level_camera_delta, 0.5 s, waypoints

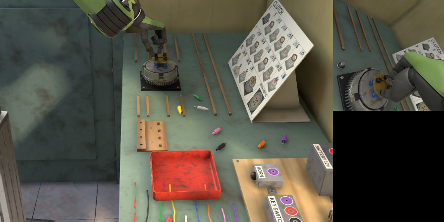R -16 693 1510, 22 96 -17, 75 -6 66, 5, tips 15 32 124, 16 62 125, 6 42 70, -10 41 63. Base. Camera 814, 2 53 85, 100 -3 0

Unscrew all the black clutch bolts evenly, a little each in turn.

R502499514531619512501t500500500i499500500m500502504r500499503 B500500500
